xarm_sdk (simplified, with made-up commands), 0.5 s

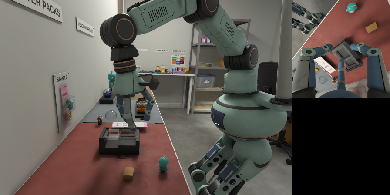R 469 350 109, -19 -7 -98, 92 33 -21, 53, tips 0 -33 147, 31 18 147, -30 18 147. Base. Camera 460 822 295, -4 -97 -24, -100 4 3
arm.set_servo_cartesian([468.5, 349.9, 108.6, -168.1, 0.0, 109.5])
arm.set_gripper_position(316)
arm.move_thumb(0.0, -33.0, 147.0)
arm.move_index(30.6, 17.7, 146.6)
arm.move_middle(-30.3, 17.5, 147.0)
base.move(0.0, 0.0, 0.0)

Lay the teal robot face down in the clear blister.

arm.set_servo_cartesian([400.8, 413.7, 108.0, -175.1, 20.2, 154.5])
arm.set_gripper_position(198)
arm.move_thumb(0.0, -25.6, 145.4)
arm.move_index(21.9, 12.8, 145.2)
arm.move_middle(-20.9, 12.1, 145.5)
